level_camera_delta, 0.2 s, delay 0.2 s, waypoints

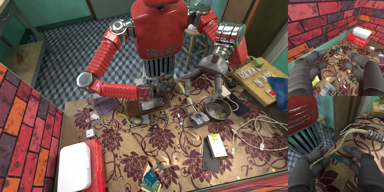R 68 717 539, 54 56 62, 75 0 -66, 35, tips 18 -26 146, 18 25 146, -18 26 146, -18 -25 147. L 135 454 272, -49 50 -71, -82 1 57, 50, tips 18 33 147, 18 -33 147, -18 -33 147, -18 33 147. Camera 744, -9 84 54, 99 11 0

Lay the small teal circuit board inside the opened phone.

R500501500500499500489t500506500i500494500m500495500r500505500 L500501500499500500500t500500500i500500500m500500500r500501500
